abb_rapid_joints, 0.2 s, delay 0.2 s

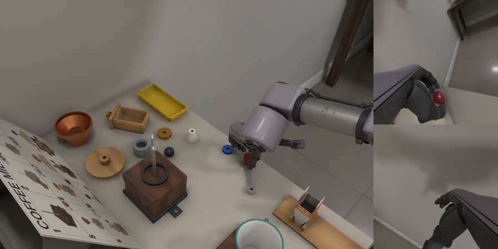R joints -43 117 121 20 -28 99, 487 -386 1170, 0 0 -100, 100 0 0, 96, tips 15 -12 123, 26 105 124, 5 106 125, -16 106 122, -40 102 103. L joints -28 6 99 39 -48 -61, 241 229 792, 0 1 -100, -72 70 1, 41, tips 14 -19 124, 23 -75 125, 5 -75 125, -11 -40 65, -27 -38 59. Torso joints 725. Base. Camera -45 738 1455, 50 -50 -70, -69 -72 2
T_ROB_R: MoveAbsJ [-42.6,116.8,121.1,20.3,-27.8,99.1], vmax, fine, tool0;
T_ROB_R: g_MoveTo 96.0;
T_ROB_R: Set_thumb [15.0,-12.0,123.1];
T_ROB_R: Set_index [25.9,105.4,124.4];
T_ROB_R: Set_middle [5.0,106.3,125.3];
T_ROB_R: Set_ring [-16.1,106.2,121.7];
T_ROB_R: Set_little [-39.7,102.0,103.2];
T_ROB_L: MoveAbsJ [-27.9,6.3,98.7,39.4,-47.6,-61.3], vmax, fine, tool0;
T_ROB_L: g_MoveTo 40.8;
T_ROB_L: Set_thumb [14.4,-19.0,124.0];
T_ROB_L: Set_index [23.0,-74.6,125.1];
T_ROB_L: Set_middle [5.0,-74.8,125.3];
T_ROB_L: Set_ring [-11.3,-40.1,64.8];
T_ROB_L: Set_little [-27.0,-37.6,58.9];
Set_torso [724.9];
Set_base [0.0,0.0,0.0];

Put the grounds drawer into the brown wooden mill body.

T_ROB_L: MoveAbsJ [-31.1,7.0,107.9,36.5,-52.0,-55.9], vmax, fine, tool0;
T_ROB_L: g_MoveTo 40.7;
T_ROB_L: Set_thumb [14.5,-18.8,124.0];
T_ROB_L: Set_index [23.2,-74.2,125.1];
T_ROB_L: Set_middle [5.0,-74.4,125.2];
T_ROB_L: Set_ring [-11.3,-40.1,66.2];
T_ROB_L: Set_little [-27.0,-37.5,58.6];
